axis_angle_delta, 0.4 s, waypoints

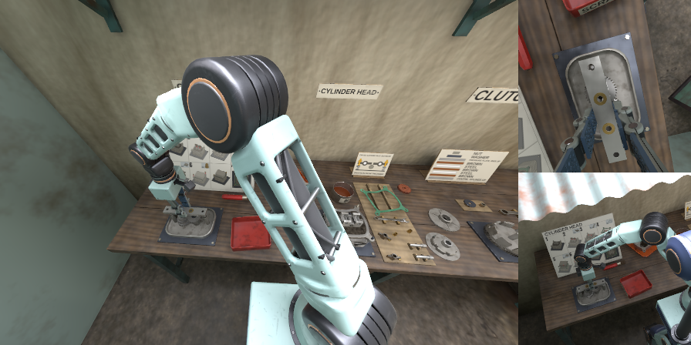R 330 438 125, 0 1 -100, -100 1 0, 27. Base. Camera 0 139 685, 69 4 -73, 5 -100 0

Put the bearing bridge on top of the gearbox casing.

position: 0.0 0.0 -1.8; rotation: 0.63 -0.09 -0.77 0.2; gripper: 0.0
base: 0.0 0.0 0.0
